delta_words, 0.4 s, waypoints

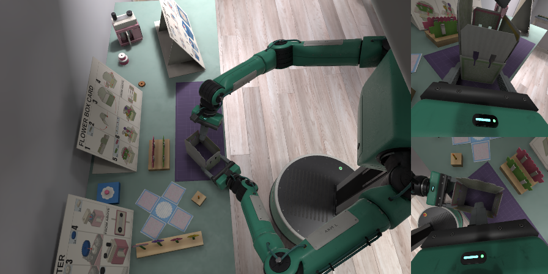R -34 1033 528, -18 91 -37, -90 -1 43, 0. L 1 1153 465, -63 33 70, 74 0 67, 81. Base. Camera 1989, -2 89 45, 100 2 0

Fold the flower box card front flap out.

R right 20 down 35 away 15 ccw 1 open 1 L right 0 tipaway 0 close 5 B500500500
